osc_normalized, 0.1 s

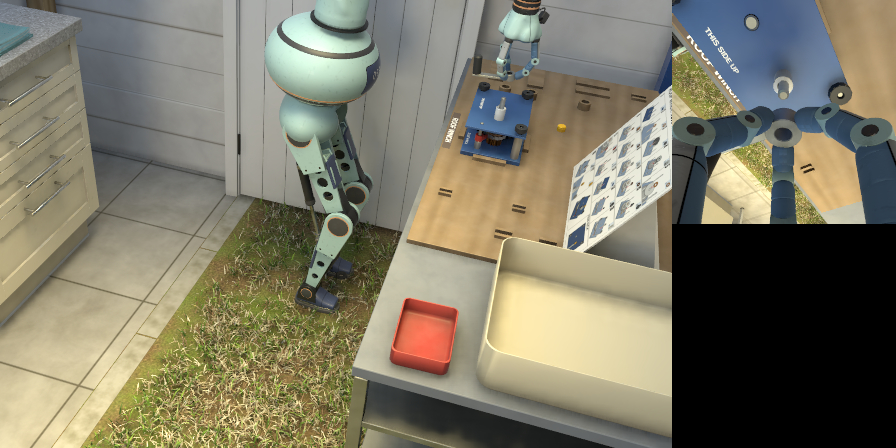R 466 -287 1054, 0 0 -100, 50 -86 0, 20, tips 0 -17 146, 15 9 145, -18 9 146. Base. Camera 460 -1946 1755, -18 79 -59, 96 27 8

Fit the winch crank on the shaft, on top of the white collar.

[0.000, 0.001, -0.028, 0.000, 0.000, 0.000, 0.93, -0.006, 0.003, -0.003, 0.006, 0.001, 0.006, 0.000, 0.000, 0.000, 0.000, 0.000, 0.000]
